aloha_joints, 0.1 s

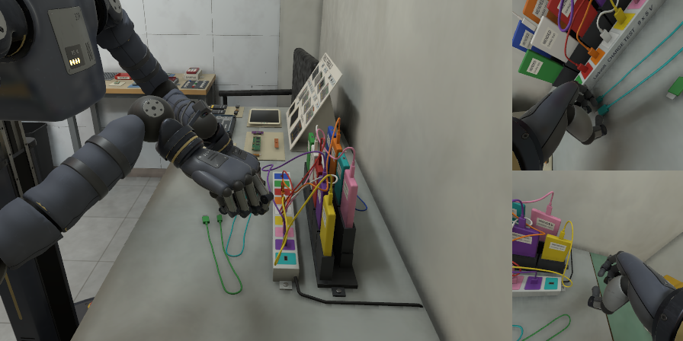R joints 14 40 -36 134 -6 -93 73, 475 -225 911, 30 0 -95, 86 -43 27, 11, tips 17 28 106, 17 66 108, 6 43 75, -10 40 66, -21 39 59. L joints 18 36 -57 114 -1 -77 53, 440 151 747, 2 18 -98, -99 12 0, 9, tips 18 -30 106, 18 -64 107, 6 -43 74, -10 -40 66, -21 -39 60. Torso joints 705. Base. Camera 517 -775 1265, -5 90 -44, 100 6 1
[0.316, 0.629, -0.997, 1.992, -0.016, -1.348, 0.920, 0.10, 0.018, -0.030, 0.106, 0.018, -0.064, 0.107, 0.006, -0.043, 0.074, -0.010, -0.040, 0.066, -0.021, -0.039, 0.060, 0.251, 0.706, -0.627, 2.340, -0.098, -1.624, 1.266, 0.12, 0.017, 0.028, 0.106, 0.017, 0.066, 0.108, 0.006, 0.043, 0.075, -0.010, 0.040, 0.066, -0.021, 0.039, 0.059, 0.705, 0.000, 0.000, 0.000]

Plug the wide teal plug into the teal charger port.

[0.297, 0.632, -1.002, 1.990, -0.035, -1.334, 0.930, 0.09, 0.018, -0.030, 0.106, 0.018, -0.065, 0.107, 0.006, -0.044, 0.074, -0.010, -0.040, 0.066, -0.022, -0.039, 0.060, 0.251, 0.706, -0.627, 2.340, -0.099, -1.624, 1.266, 0.12, 0.018, 0.028, 0.107, 0.017, 0.065, 0.108, 0.006, 0.043, 0.075, -0.010, 0.040, 0.066, -0.022, 0.039, 0.060, 0.705, 0.000, 0.000, 0.000]
